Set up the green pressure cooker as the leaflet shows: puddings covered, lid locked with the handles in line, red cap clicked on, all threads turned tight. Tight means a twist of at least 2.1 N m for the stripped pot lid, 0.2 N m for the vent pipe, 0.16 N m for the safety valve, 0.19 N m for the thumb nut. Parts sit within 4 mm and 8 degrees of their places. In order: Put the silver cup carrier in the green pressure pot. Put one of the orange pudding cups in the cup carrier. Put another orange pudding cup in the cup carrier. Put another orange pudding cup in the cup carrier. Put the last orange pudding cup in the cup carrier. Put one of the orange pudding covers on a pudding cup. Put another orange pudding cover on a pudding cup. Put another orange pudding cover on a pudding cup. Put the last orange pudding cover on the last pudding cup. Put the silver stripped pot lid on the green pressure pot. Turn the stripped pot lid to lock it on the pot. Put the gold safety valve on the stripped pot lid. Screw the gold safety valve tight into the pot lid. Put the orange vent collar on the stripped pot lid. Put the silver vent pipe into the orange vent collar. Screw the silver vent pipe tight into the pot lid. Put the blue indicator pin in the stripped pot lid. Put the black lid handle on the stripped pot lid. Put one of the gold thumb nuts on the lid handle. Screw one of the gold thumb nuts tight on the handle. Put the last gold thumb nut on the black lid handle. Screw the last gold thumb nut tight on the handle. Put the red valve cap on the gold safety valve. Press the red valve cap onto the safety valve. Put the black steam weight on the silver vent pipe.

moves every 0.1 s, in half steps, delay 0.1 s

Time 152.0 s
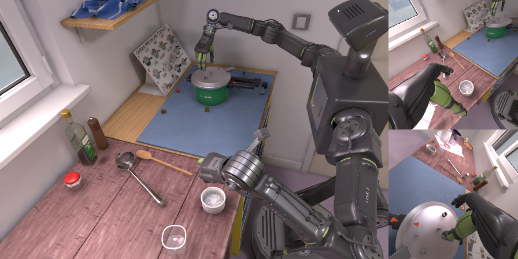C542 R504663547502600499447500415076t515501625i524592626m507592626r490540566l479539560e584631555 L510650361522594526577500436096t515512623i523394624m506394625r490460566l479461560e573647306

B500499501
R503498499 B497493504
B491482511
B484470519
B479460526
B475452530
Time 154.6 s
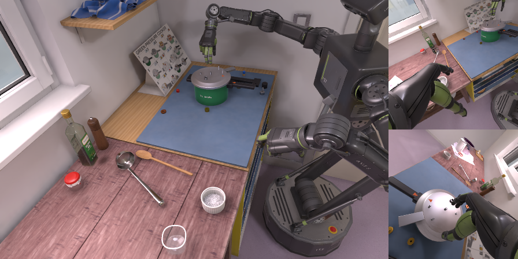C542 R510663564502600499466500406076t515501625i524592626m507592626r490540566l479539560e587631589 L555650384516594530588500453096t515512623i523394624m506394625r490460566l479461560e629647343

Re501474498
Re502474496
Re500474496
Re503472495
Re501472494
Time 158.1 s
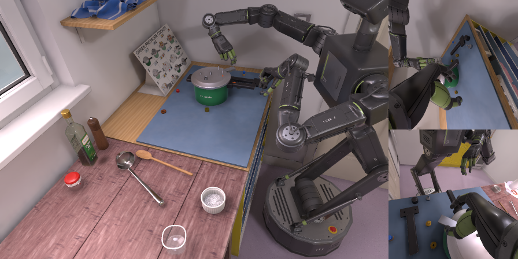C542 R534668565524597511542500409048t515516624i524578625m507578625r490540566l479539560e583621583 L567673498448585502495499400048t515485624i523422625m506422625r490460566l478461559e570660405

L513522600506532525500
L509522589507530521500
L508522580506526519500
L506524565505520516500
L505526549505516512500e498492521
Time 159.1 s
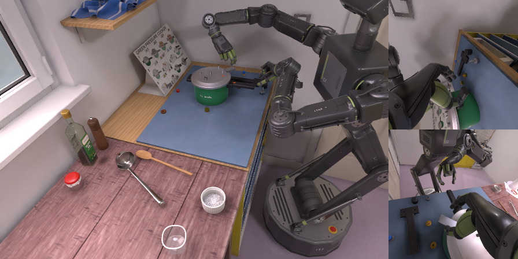C542 R534668565524597511542500409048t515516624i524578625m507578625r490540566l479539560e583621583 L570682530433570526463499407048t515485624i523422625m506422625r490460566l478461559e569662426

hold
L500498496
L501498494
hold
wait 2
R507516499499500502500 L489512504501502503500
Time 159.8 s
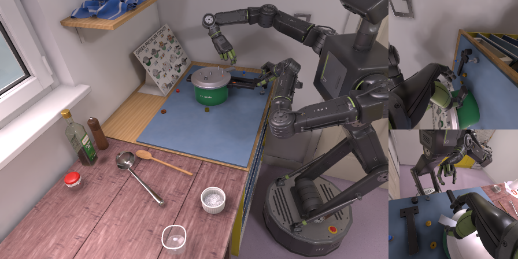C542 R534668565524597511542500409048t515516624i524578625m507578625r490540566l479539560e583621583 L570682529433570526463499407048t515485624i523422625m506422625r490460566l478461559e569662425

R511534501 L476526508
R512542504 L469532509
R513542502e503514508 L471530508
R513536502e505510507 L474526507
R511526501e506508505 L482520505
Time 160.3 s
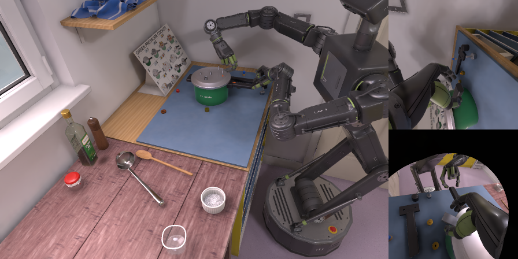C542 R536677566523597510542500409048t515516624i524578625m507578625r490540566l479539560e585625586 L563689532433569526463499407048t515485624i523422625m506422625r490460566l478461559e570665424

R507514499 L492510503
hold
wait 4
R504496497
hold
hold
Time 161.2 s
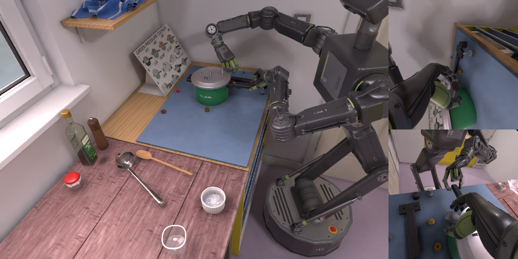C542 R537681566523597510542500409048t515516624i524578625m507578625r490540566l479539560e586626587 L560692533433569526463499407048t515485624i523422625m506422625r490460566l478461559e571666425

R504498497
hold
Rt500505500i500495500m500495500 Lt500495500i500505500m500505500
hold
Ri500495500m500495500 Lm500505500
Rt500503500i500495500m500495500 Lt500496500i500504500m500505500
Rt500503500i500495500m500495500 Li500504500m501505500
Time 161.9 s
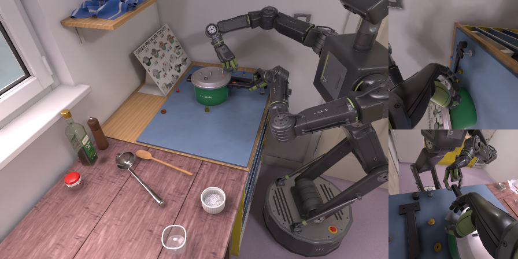C542 R537681566523597510542500409039t515520624i524574625m507574625r490540566l479539560e586626587 L561692533433569526463499407039t515481624i523426625m506426625r490460566l478461559e571666425

Rt500503500i500495500m500495500 Lt500497500i500504500m501505500
Rt499503500i500495500m500495500 Lt500497500i500504500m500505500
Rt499503500i500495500m500495500 Lt500497500i500504500m500505500
Rt500503500i500494500m500495500 Lt500497500i500504500m500505500
Rt500504501i500500499m500500499 Lt500501500i500504500m500500499
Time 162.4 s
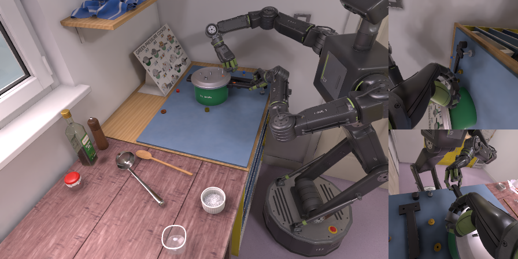C542 R537681566523597510542500409027t515524624i524566626m507566626r490540566l479539560e586626587 L561692533433569527462499407028t515477624i523433625m506434626r490460566l478461559e571666425

Rt500501500 Li500499500m500502499
Rt501511497i499493498m499493497r500500498l500500499 Lt501488498i500504499m499507498r500500499l501500499
Rt502523492i498485496m499486495r500500497l500500497 Lt502475493i499511496m499513495r500500497l501500497
Rt503531488i497480494m499481493 Lt503466488i498516495m499517493
R503496495500502500500m499483493r500500497l501500497 Lt503468488m499517492r500500497l501500497
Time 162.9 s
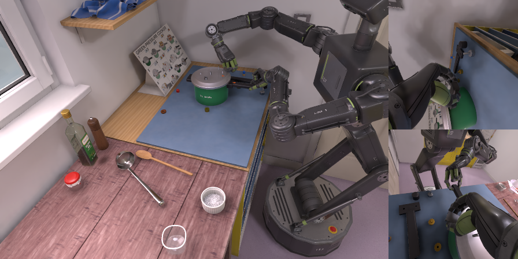C542 R537681566523597510542500409023t515527624i524565625m506565625r490540565l479539559e586626587 L561692533433569526462499407025t515475624i524435625m506435625r490460565l479461558e571666425

R507496486500514500500t503531488r500500497l501501497 Lt503468488i498516495m499518492r500500497l501500498
R511496472500524500500r500500497 Ll501500498
R512496466500530500500t504532487i498484494r500500497l500500498 Lr500500497l500500498
R511496465499530502500r500500497l500500498
R509496464499530502500 Li498515495r500499497l500500498
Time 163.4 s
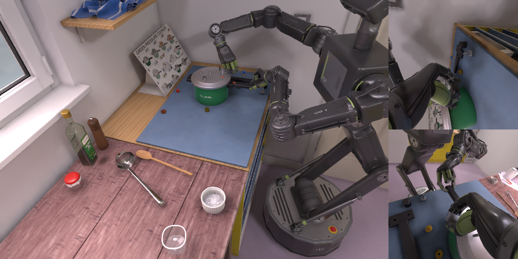C542 R539681561525597506525500403022t514527624i524563625m506564625r491540560l479540554e590626590 L561692533433569526462499407024t515475624i524436625m506436625r490460560l479461554e571666425

R507496463500530500500
R504496464500530500500r499501498l500501498
R503496466500530500500 Lr499499498l500499499
R502496465499530502500
R499496462499530502500i497485495m500486494r500502499l500501499
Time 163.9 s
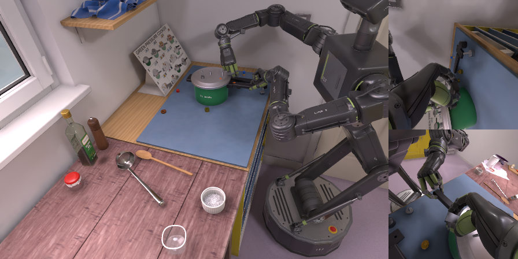C542 R540681552525597499496500400022t514526624i524562625m506563625r490540557l479541551e596626595 L561692533433569526463499407024t515475624i524436625m506436625r490459557l479460552e571666425

R497496461500530500500
R494496462500530500500 Lr500498499l500499499
R493496461499530502500
R492496462497530501500t505535487i498489496m498489495r500501499
R492496467497524501500
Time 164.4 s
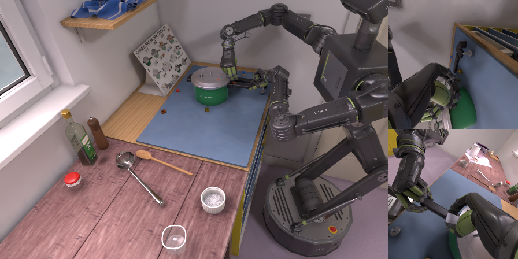C542 R539681543524597492468500405022t513523624i523560624m507561624r490542556l478542551e600626598 L561692532433569526463499407024t515476624i524437625m506437625r490457556l478459551e571666424

R490496471499520502500
R488496474499518502500 Lt504466487i498513495m500515493l500499500
R489496477499514502500
R493496483499508502500
R495496488i498488495m500488494 Li498511496m499514494
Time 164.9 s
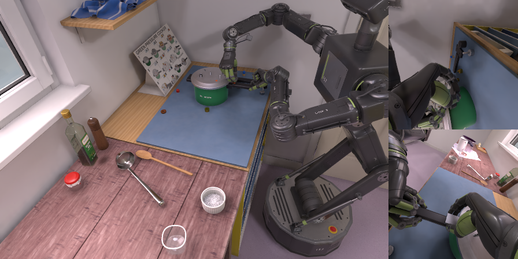C542 R537681539523597489454501411022t512522624i523559624m506560624r490543556l478542551e602626599 L560692532432569526463498407024t515477624i523438624m506438625r490457556l478458551e571666424

R499496497499492502500
R503496504499486502500
R503496504499488502500
R504496502
Rt504535487i498486494
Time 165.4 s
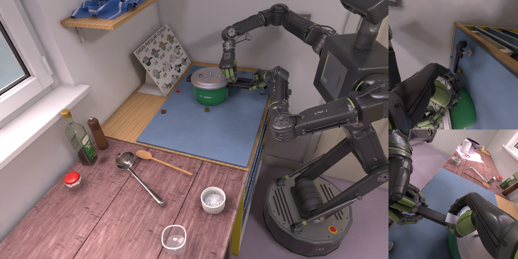C542 R537681539523597490459500409022t514523624i523560624m507561624r490543556l478542551e601626598 L560692532433569526463499407024t514476624i523437624m506437625r490457556l478458551e571666424

hold
Rt503526493i499489496m499490495 Lt502473492i499509497m500511495
Rt501509499i500496499m500496499 Lt501491498i500503499m500504498
Rt500499500i500501500m500501500 Lt500501500i500499500m500499500
Rt500497500i499503500m500503500 Lt500503500i500497500m500497500
Rt500495500i499505500m500505500 Lt500504500i500495500m500495500
Rt501489499i500516500m500516500r500498504l500499504 Lt500509500i500487501m500485500r500502503l501502502
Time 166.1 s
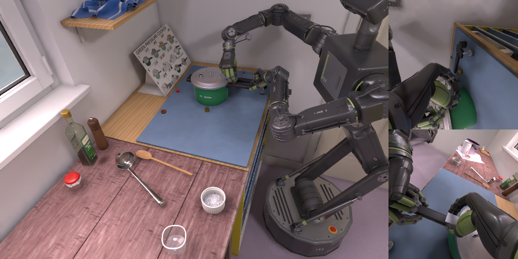C542 R537681540523597490460500409025t514522625i523562625m507563625r490543556l478542551e601626599 L560692532433569526463499407028t515479624i523436624m506436625r490457556l478458551e571666425

Rt501493499m500514500l500499503 Lt500508500m500487500r500503504l500501503
Rt501497500m500510500r500498507l501498506 L502498496t500504500i501492501r500501505l500501504
Ri501503500l500499503 Lt500499500i501497500r500501503l500501503
Rr500500504 Lr500500502l501502504
R501494498t501501500r500500502l500500502 L504494496i500499500r500500502
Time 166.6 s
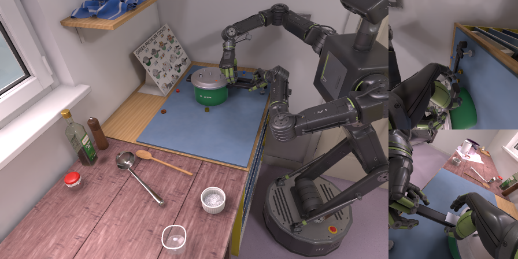C542 R538681540523597490460500409049t514513624i523578625m507578625r490540561l479540555e601626599 L561692533433569527462499407050t515487624i523423626m506422625r490459560l478459554e571666425

R496472500r500500502 L521478490r500500502l501501503
R490448502t500501500r500500502 L535462484r500500502
R489438504l500500502 L543456481r500500502
R489440504e495476491 L542458483r500500502l500499501
R495462502 L528472489r500500502
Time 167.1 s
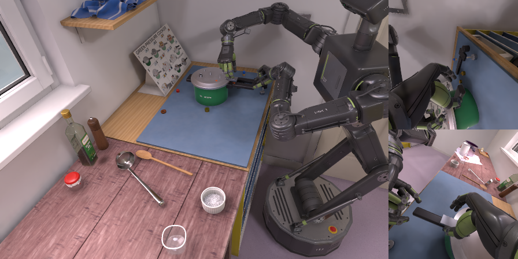C542 R536674540523597490460500409048t515515624i524578625m507578625r490540565l478539558e601624598 L565687530433569527462499407049t515485624i524422626m506421625r490460564l479461558e570664424

L510490494499500497500l500500501
Rl501500500
hold
hold
hold
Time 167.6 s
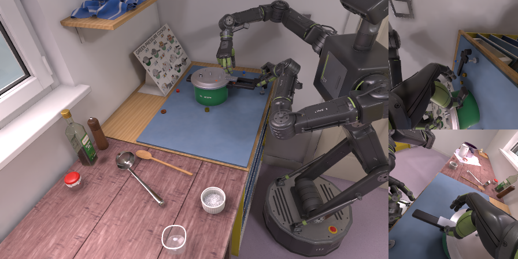C542 R534668541523597490460500409048t515515624i524578625m507578625r490540566l479539559e600622597 L570682529433570526462499407049t515485624i524422626m506421625r490460566l478461560e569662424

hold
Re496520503 L503498499
R501498498e496534504
Re494534504
Re495530502
Re497526501
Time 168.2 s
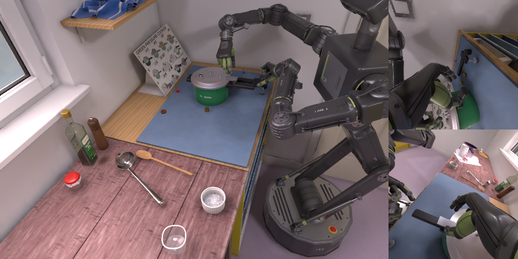C542 R534668541523597490460500408048t515515624i524578625m507578625r490540566l479539559e599627598 L570682529433570526462499407049t515485624i524422626m506421625r490460566l478461560e569662424

Re496530500
Re494530499
Re492530498
hold
hold
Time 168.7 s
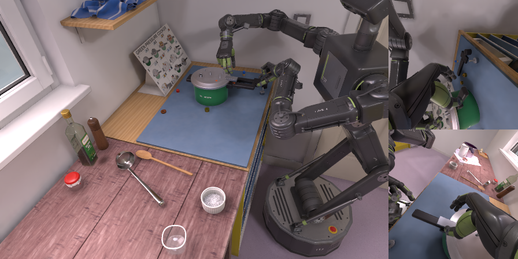C542 R534668541523597490460500409048t515515624i524578625m507578625r490540566l479539559e598635598 L570682529433570526462499407049t515485624i524422626m506421625r490460566l478461560e569662424

hold
hold
R508486506501488503500t500501500i500499500m500499500 L509502495498500513500
R512478517502476505500t501509499i500496500m500496499r500500499l500500499 L517508493496500527500e496490512
R515492523501464507500t500505500m500496500r500500501l500499500 L522514491497502534500e496490512
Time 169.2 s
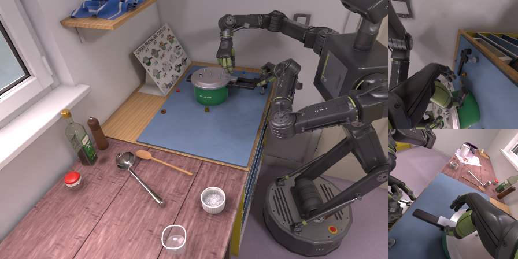C542 R535667542523597491463500407048t515515624i524578625m507578625r490540566l479539559e598635598 L570683528431567526462497407049t515485624i524422626m506421625r490460566l478461560e569662425

R519512529503454508500t501511499i499495500m500495500r500500499l500500499 L524514492495504538500e502504514
R523524536502448510500t499499501i500499501m500499501r500500501l500500501 L522514491494504539500e511532514
R523530538500442509500t500508499i500496500m500496500r500500499l500500499 L521516490495506538500e522554511
R525538544499438511500t499496500i500501500m500501500r500500501l500500501 L519516489495506533500e524556505
R527546545498434513500i500501500 L516510490495506529500e520542501
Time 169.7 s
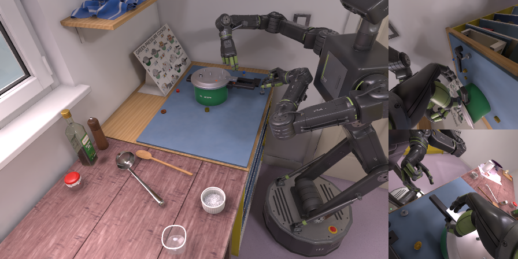C542 R539671552516599500506499400035t515523624i524573626m507573625r490540566l479539559e596637596 L575686526413541527463480409049t515485624i524422626m506421625r490460566l478461560e571667427

R529554545496434512500m500502500 L510506494e511524501
R527560545496436512500 L505502498500500504500
R523560543496442509500
R522554537494448508500
R518550531495454506500
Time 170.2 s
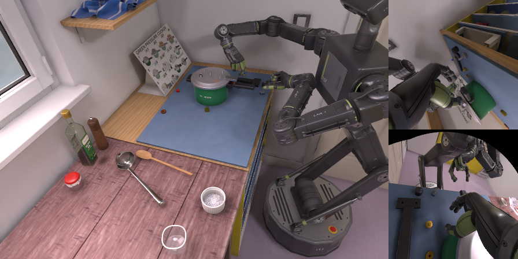C542 R545685563505600503557500418038t515520624i524574626m507574625r490540566l479539560e597642597 L576687526409530528464473411049t515485624i524422626m506421625r490460566l478461560e574674427

R515548528496460504500
R513548520496472503500
R508542511498482504500
R505524503
hold
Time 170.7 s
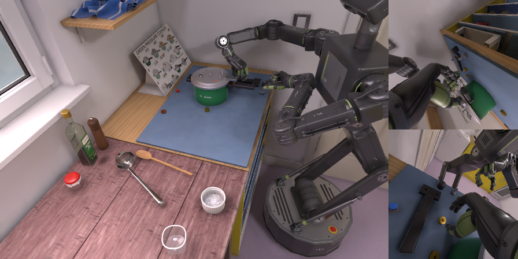C542 R549700571500600499583500445038t515520624i524574626m507574625r490540566l479539560e598646597 L576687526409530528464474411049t515485624i524422626m506421625r490460566l478461560e574674427

hold
hold
R501514498 L480504504e505510494
R501532498 L459510511e512522488
R501538498 L451514514e516528490
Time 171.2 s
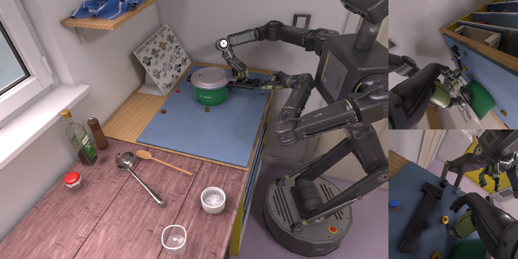C542 R549703571499600499584500445038t515520624i524574626m507574625r490540566l479539560e598647597 L575688526409530528464473411049t515485624i524422626m506421625r490460566l478461560e575674427

R501536498 L451514514499502502500e514526494
R503530499 L459514511e508514497
R504522497 L470510507500500500500
R504510497 L483502503
hold
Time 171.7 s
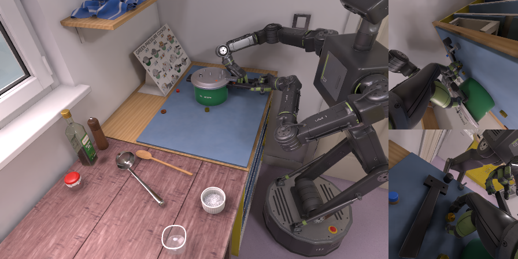C542 R549713571499600499584500445038t515520624i524574626m507574625r490540566l479539560e597650596 L562692530409530528464473411049t515485624i524422626m506421625r490460566l478461560e577679425

hold
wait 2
Rt500504501i500494500m500495501 Lt500494500i500506500m500506500
Rm500495501 Lt500488500i500512500m500512500
Rt500505500i500494500m500495500 Lt500488500i500512500m500512500
Rt500506500i500494500m500494500 L503498499t500489500i500512500m500512500
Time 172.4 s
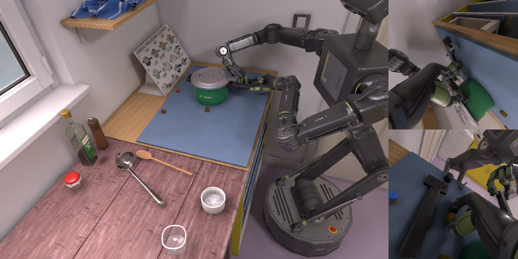C542 R549713571499600499584500445031t515523625i524569626m507570626r490540566l479539560e597650596 L562692530409530528463473411033t515478624i524430626m506429625r490460566l478461560e577679425

Rt500506500i500494500m500494500 Li500502500m500501500
Ri500494500m500494500 Lt501498499i499502499m500501499l501500499
Rt500505500i500494500m500494500 Lt501493497i499501498m500503497r500500497l501500497
Rt500502499i500498499m500498499 Lt501492497i499504498m500505497
Rt501507498i499497499m500497498r500500499l500500499 Lt501492498m500506498r500500497l501500497
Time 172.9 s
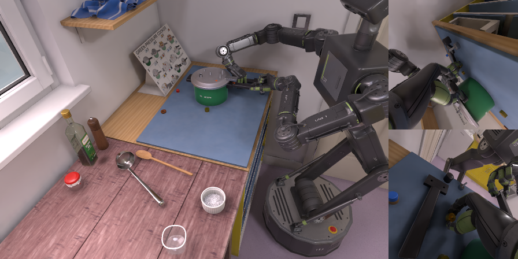C542 R549713571499600499584500445020t515528625i524562626m507563626r490540566l479539560e597650596 L561692530409530528463473411025t515473624i524434625m506432625r490460564l479461558e577679425

Rt501513496i499496498m499495497r500500497l500500497 Lt501491498i499504499r500500497l501500497
R503492499t502515496i499494498m499494497l501500497
R501468498i499493498r500500497 Lt501490497i499505499m500507498r500500497l500500498
R501442498m500493498r500500497l501501498 Lr500500497l500500498
R499424497501502498500t501513496l501500498e501472503
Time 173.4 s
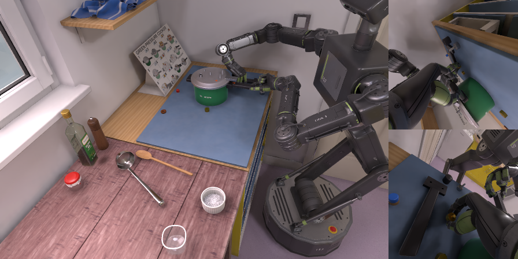C542 R549709571499600499584500445018t515529624i524562625m506563625r490540563l479539557e597649596 L561692530409530528463473411024t515473624i524435625m506433625r490460560l479461554e577679425

R495414497501508498500r500500497l500500498e497470501 Lr500499497l500499498
R480406495500518500500r500500497l500500498e485470495
R464404491500530500500
R443406485502546501500r499501497l500501498
R427414484502558501500 Lt500489498r499499499l500499499
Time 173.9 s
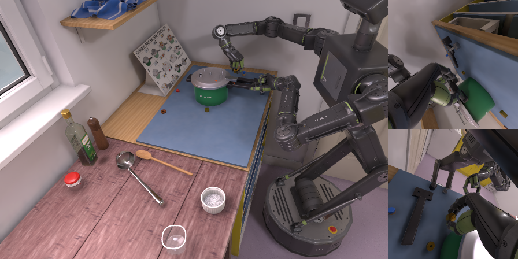C542 R542685570500600499572500431018t515530624i524562626m506563626r491540559l479540554e595642596 L561692530409530528463473411024t515473623i524435625m506433625r490459557l479460552e577679425

R419432483500564500500
R418452482499566502500r500501498l500501498
R418472482501566503500 Lr500498499l500499500
R421482483502564501500e469482467
R429488485502558501500m500493497r500502499
